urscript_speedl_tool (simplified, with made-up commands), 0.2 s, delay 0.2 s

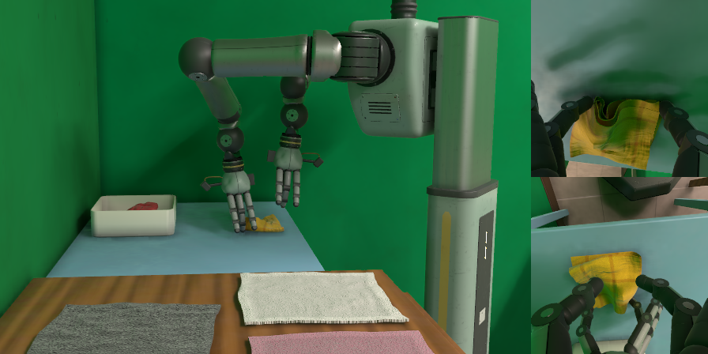R 48 339 1808, -13 99 -2, 9 -1 -100, 37, tips 0 -28 145, 23 103 129, 0 27 146, -23 103 129. L -70 405 1817, 10 99 1, -21 1 98, 76, tips 0 55 147, 23 -94 136, 0 -39 149, -23 -95 136. Base. Camera 425, 0 15 99, 100 0 0

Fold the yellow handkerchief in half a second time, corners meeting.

right: speedl(in_tool([0.000, 0.000, 0.000, 0.00, 0.00, 0.00]), a=5)
right: rq_move(179)
right: set_thumb([0.000, 0.000, 0.000])
right: set_index([0.000, 0.000, 0.000])
right: set_middle([0.000, 0.000, 0.000])
right: set_ring([0.000, 0.000, 0.000])
left: speedl(in_tool([0.000, 0.000, 0.000, 0.00, 0.00, 0.00]), a=5)
left: rq_move(130)
left: set_thumb([0.000, -0.006, -0.003])
left: set_index([0.000, 0.000, 0.000])
left: set_middle([0.000, 0.000, 0.000])
left: set_ring([0.000, -0.014, -0.009])
set_base([0.000, 0.000, 0.00])
